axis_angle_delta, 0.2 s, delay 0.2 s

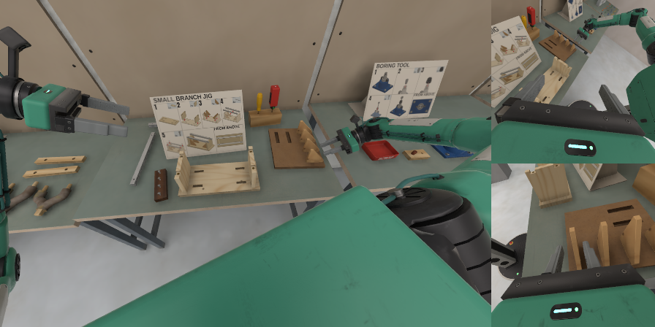R 440 -587 111, 34 75 -56, 91 -41 0, 39. L 512 79 447, -8 -85 -52, -98 -4 21, 110. Base. Camera 122 -35 678, 55 -27 -79, -43 -90 0

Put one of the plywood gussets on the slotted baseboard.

right position: 0.9 1.4 -2.6; rotation: -0.75 -0.21 0.62 0.8
left rotation: -1.00 -0.04 0.01 0.1
base: 0.0 0.0 0.0
